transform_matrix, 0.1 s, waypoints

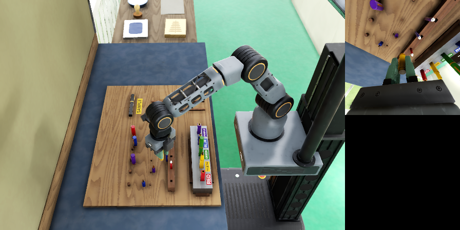R 513 240 153, 1 1 -100, -70 -71 -1, 16. Base. Camera 466 934 1088, 0 -68 -73, -100 0 -1
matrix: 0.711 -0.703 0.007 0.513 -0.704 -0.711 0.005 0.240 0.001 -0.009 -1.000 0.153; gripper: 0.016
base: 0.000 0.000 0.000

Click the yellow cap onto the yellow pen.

matrix: 0.783 -0.622 0.001 0.485 -0.622 -0.783 0.005 0.238 -0.003 -0.005 -1.000 0.167; gripper: 0.000
